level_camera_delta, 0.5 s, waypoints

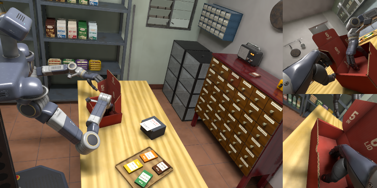R -125 890 1149, 1 100 1, 0 -1 100, 74, tips 14 2 124, 21 91 126, 4 91 125, -12 92 122, -27 91 108. L -190 773 1302, 62 75 -24, -69 67 27, 31, tips 15 -23 124, 21 -68 124, 4 -70 125, -13 -71 122, -27 -73 109. Base. Camera 1727, 8 51 86, 99 -15 0

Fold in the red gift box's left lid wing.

R500511498497500501502t501500500i500502500m500503502r500500500l500502499 L521500463500476500502t500500500i501496501m500500500r500500500l500501500 B500500500
